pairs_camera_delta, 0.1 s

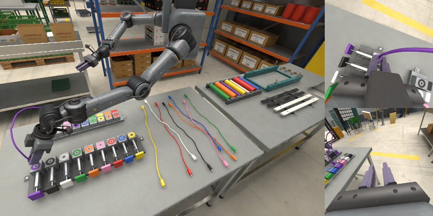R -558 -264 1028, -66 67 -34, -73 -49 48, 24. L -500 200 597, -51 82 25, -60 -55 58, 14. Base. Camera 678, 7 -76 -65

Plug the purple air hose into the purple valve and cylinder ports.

R: position x=+0 y=+0 z=+0 | L: position x=-1 y=+6 z=+5 rotation rx=+0.0 ry=-0.4 rz=-0.2 grip=-14 | base forward=+0 left=+0 turn_left=+0.0
